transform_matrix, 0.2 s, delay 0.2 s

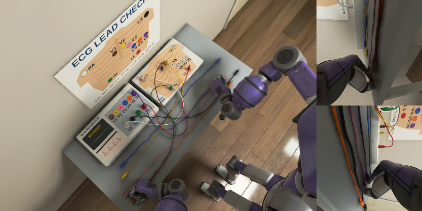R 449 -299 19, 6 -82 -57, 100 2 8, 7, tips 15 31 124, 15 63 125, 7 43 74, -10 40 66. L 412 402 11, 5 82 -58, -100 0 -8, 5, tips 13 -32 125, 16 -61 125, 7 -43 74, -10 -40 66. Base. Camera 401 243 1054, 20 -21 -96, -75 -66 -1
right matrix: 0.053 0.997 0.058 0.449 0.574 0.017 -0.819 -0.299 -0.817 0.077 -0.571 0.019; gripper: 0.007; thumb: 0.015 0.031 0.124; index: 0.015 0.063 0.125; middle: 0.007 0.043 0.074; ring: -0.010 0.040 0.066
left matrix: 0.065 -0.997 0.047 0.412 -0.577 0.000 0.817 0.402 -0.814 -0.080 -0.575 0.011; gripper: 0.005; thumb: 0.013 -0.032 0.125; index: 0.016 -0.061 0.125; middle: 0.007 -0.043 0.074; ring: -0.010 -0.040 0.066
base: 0.000 0.000 0.000

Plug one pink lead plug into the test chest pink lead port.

right matrix: 0.049 0.997 0.056 0.450 0.570 0.018 -0.821 -0.302 -0.820 0.073 -0.568 0.014; gripper: 0.006; thumb: 0.015 0.032 0.125; index: 0.015 0.062 0.126
left matrix: 0.065 -0.997 0.047 0.412 -0.579 0.000 0.816 0.403 -0.813 -0.080 -0.577 0.009; gripper: 0.006; thumb: 0.020 -0.031 0.124; middle: 0.007 -0.043 0.075; ring: -0.010 -0.040 0.065
